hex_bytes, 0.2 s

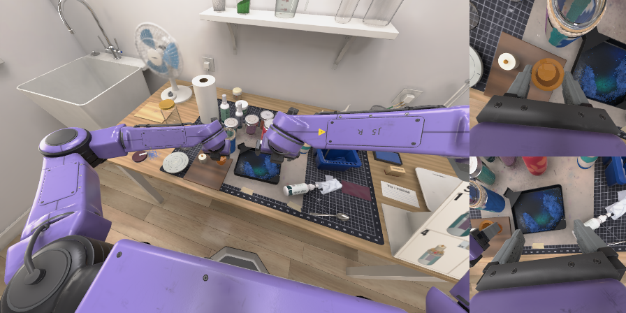R 132 417 322, 10 90 42, 97 0 -23, 94. L -61 527 401, 4 93 36, 99 1 -11, 58. Base. Head 12 53. Camera 612, 0 80 60, 100 0 0

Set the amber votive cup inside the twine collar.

8008008008008008000008C880762A7F380081B7F5800800800800800
